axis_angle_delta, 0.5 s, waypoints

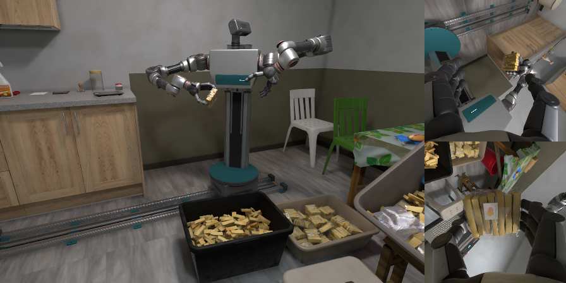R 462 -69 966, 1 92 -38, -68 29 67, 90, tips 0 -57 145, 23 50 147, 0 50 147, -23 50 146. L 511 214 1040, -12 -75 -65, 50 -61 61, 114, tips 0 66 145, 23 -65 147, 0 -65 147, -23 -65 147. Base. Camera 1946 387 1205, -91 -27 -33, -29 96 0

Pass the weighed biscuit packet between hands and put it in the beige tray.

right position: 1.3 6.9 -2.1; rotation: 1.00 -0.06 0.03 26.5; gripper: 7.5; thumb: 0.0 1.0 0.0; index: 0.0 -0.4 0.0; middle: 0.0 -0.5 0.0; ring: 0.0 -0.5 0.0
left position: -2.5 -4.5 -5.5; rotation: -0.82 0.34 0.46 20.8; gripper: 11.4; thumb: 0.0 0.0 0.0; index: 0.0 0.0 0.0; middle: 0.0 0.0 0.0; ring: 0.0 0.0 0.0
base: 0.0 0.0 0.0
